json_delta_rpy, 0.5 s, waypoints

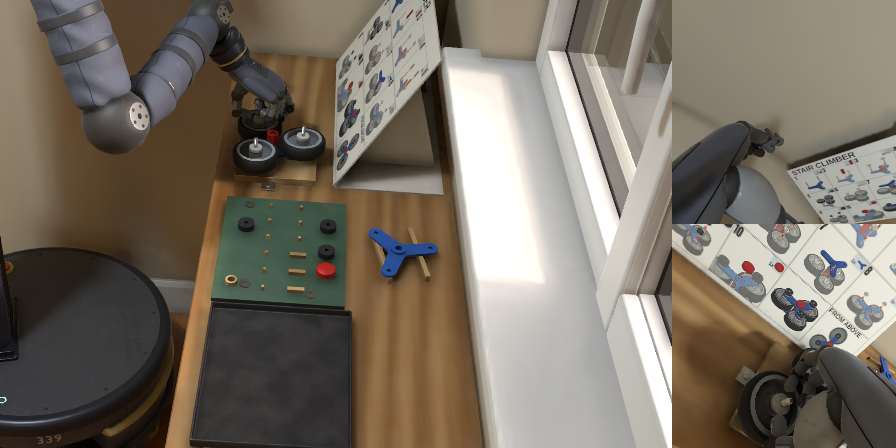R 425 -111 808, -6 1 -100, 96 -26 -7, 16, tips 18 24 107, 18 68 108, 6 43 70, -10 41 62, -22 40 56. L 610 -23 1313, 0 0 -100, -100 0 0, 96, tips 15 12 123, 21 -106 124, 4 -106 125, -13 -107 122, -28 -104 102. Camera 111 -1605 1815, 24 74 -63, 97 -24 8

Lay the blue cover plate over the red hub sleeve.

{"right": {"position": {"x": -0.2, "y": 0.1, "z": 17.9}, "grip": 0.18, "thumb": {"thumb_x": -0.4, "thumb_y": 0.1, "thumb_z": -0.9}, "index": {"index_x": -0.5, "index_y": 2.5, "index_z": -0.1}, "middle": {"middle_x": 0.0, "middle_y": 0.0, "middle_z": 4.2}, "ring": {"ring_x": 0.0, "ring_y": -0.6, "ring_z": 4.0}, "little": {"little_x": 0.4, "little_y": -0.5, "little_z": 3.3}}, "left": {"position": {"x": 0.0, "y": -0.1, "z": 0.0}}}
